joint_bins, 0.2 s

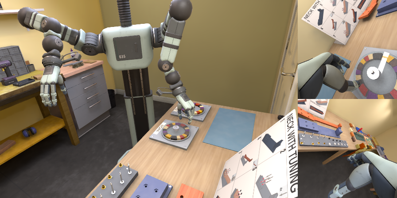R joints 140 46 48 115 57 5 -25, 518 -234 272, 0 0 -100, 100 0 0, 81, tips 13 -10 103, 18 89 104, 3 90 105, -11 90 102. L joints 122 9 16 129 43 36 48, 430 246 72, 4 -4 -100, -82 -58 -1, 26, tips 13 -13 105, 13 -66 105, 5 -37 62, -8 -34 55. Torso joints 824. Base. Camera 1124 117 526, -90 -3 -43, 1 100 -9

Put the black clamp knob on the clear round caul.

128 128 128 128 128 128 128 255 128 128 128 128 128 128 128 128 128 128 128 128 132 144 113 124 127 119 134 82 128 128 128 128 128 128 128 128 128 128 128 128 128 128 128 128
